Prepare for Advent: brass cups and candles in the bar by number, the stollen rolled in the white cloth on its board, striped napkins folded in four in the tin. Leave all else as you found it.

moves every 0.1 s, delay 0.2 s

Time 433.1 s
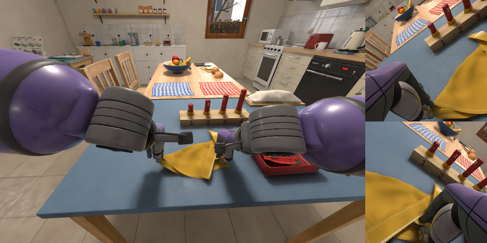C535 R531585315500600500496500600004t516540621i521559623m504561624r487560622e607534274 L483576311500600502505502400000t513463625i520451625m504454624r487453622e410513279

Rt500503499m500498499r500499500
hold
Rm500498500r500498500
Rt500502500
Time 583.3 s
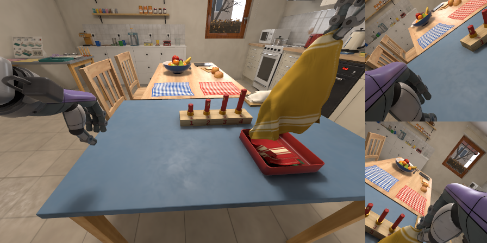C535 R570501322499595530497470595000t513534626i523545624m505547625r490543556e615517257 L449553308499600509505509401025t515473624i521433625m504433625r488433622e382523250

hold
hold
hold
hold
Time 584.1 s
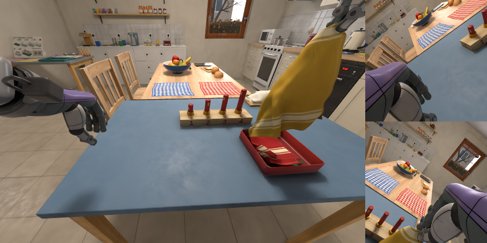C535 R570499322498595531496469595000t513534626i523545624m505547625r490543556e615516257 L449553308499600509505509401025t515473624i521433625m504433625r488433622e382523250

hold
hold
hold
R495500500
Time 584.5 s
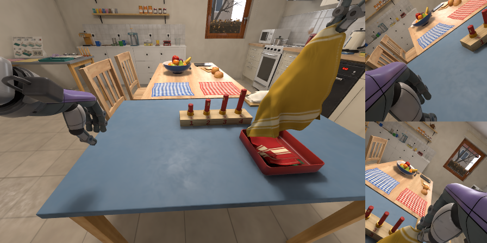C535 R570499322498595531496469595000t513534626i523545624m505547625r490543556e615516257 L449553308499600509505509401025t515473624i521433625m504433625r488433622e382523250

R489499500
R482499501
R477498501
R471497501
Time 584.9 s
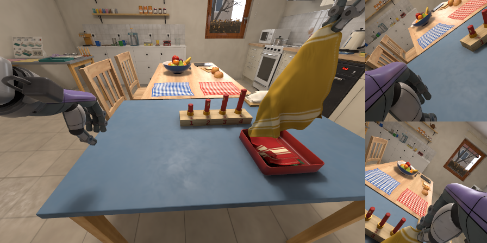C535 R566499322498595531496469595000t513534626i523545624m505547625r490543556e613515259 L449553308499600509505509401025t515473624i521433625m504433625r488433622e382523250

R467497501
R465497501
R464497501e482485515
R464497501
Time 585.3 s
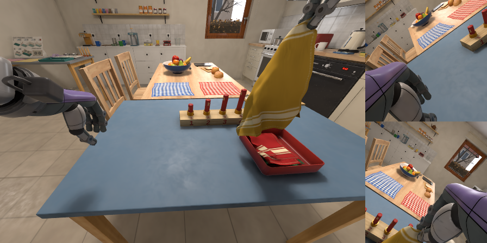C535 R553498323498595531496469595000t513534626i523545624m505547625r490543556e607510266 L449553308499600509505509401025t515473624i521433625m504433625r488433622e382523250

R463498501
R464500502500499500500
R464501502
R465501501
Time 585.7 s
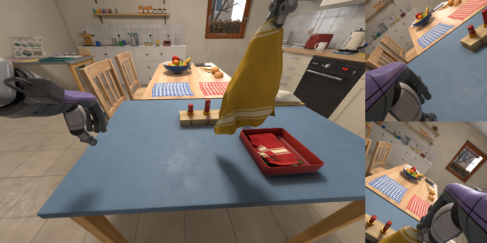C535 R538498324499595531496469595000t513534626i523545624m505547625r490543556e598505272 L449553308499600509505509401025t515473624i521433625m504433625r488433622e382523250

R464502501
R464502501
R464502502
R465502501
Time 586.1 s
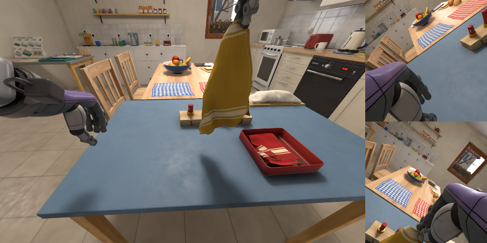C535 R523498324498595531495469595000t513534626i523545624m505547625r490543556e588501278 L449553308499600509505509401025t515473624i521433625m504433625r488433622e382523250

R464503501
R466502501
R469501501
R474501501
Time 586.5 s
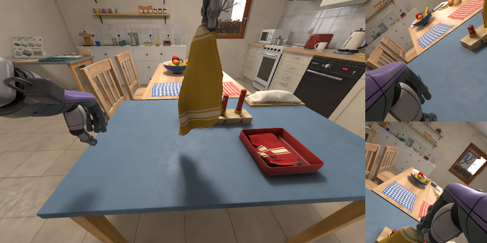C535 R509499325499595530495469595000t513534626i522545624m505547625r490543556e577497283 L449553308499600509505509401025t515473624i521433625m504433625r488433622e382523250

R478501501
R485501501
R490501501
R495500500
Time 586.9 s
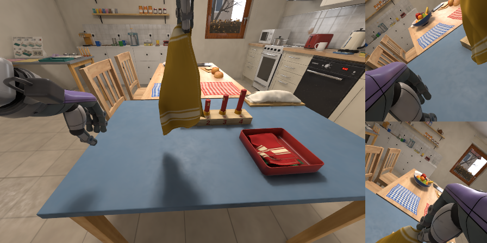C535 R499500325499595531495469595000t513534626i523545624m505547625r490543556e569495285 L449553308499600509505509401025t515473624i521433625m504433625r488433622e382523250

R498500500
hold
hold
hold
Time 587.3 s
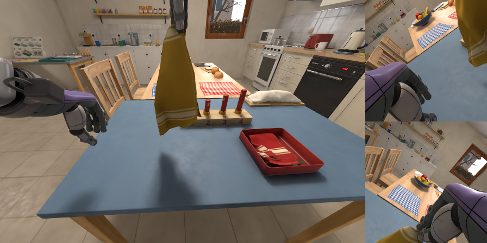C535 R498500325498595531495469595000t513534626i523545624m505547625r490543556e568495285 L449553308499600509505509401025t515473624i521433625m504433625r488433622e382523250

hold
hold
hold
hold
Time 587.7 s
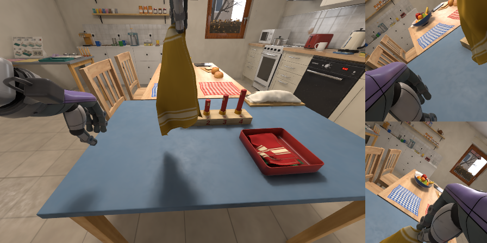C535 R498500325498595531495469595000t513534626i523545624m505547625r490543556e568495285 L449553308499600509505509401025t515473624i521433625m504433625r488433622e382523250

hold
hold
hold
hold
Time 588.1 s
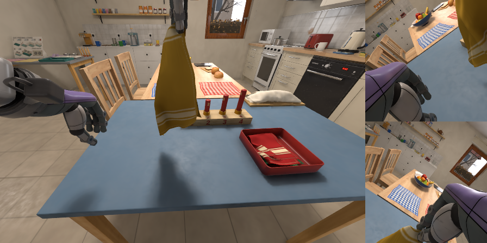C535 R498500325498595531495469595000t513534626i523545624m505547625r490543556e568495285 L449553308499600509505509401025t515473624i521433625m504433625r488433622e382523250

hold
hold
hold
hold
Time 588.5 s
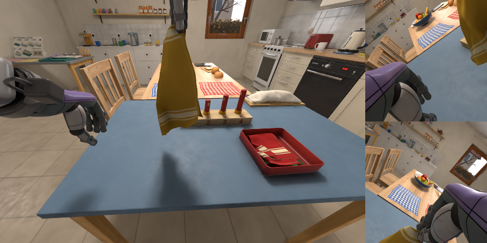C535 R498500325498595531495469595000t513534626i523545624m505547625r490543556e568495285 L449553308499600509505509401025t515473624i521433625m504433625r488433622e382523250

hold
hold
hold
hold
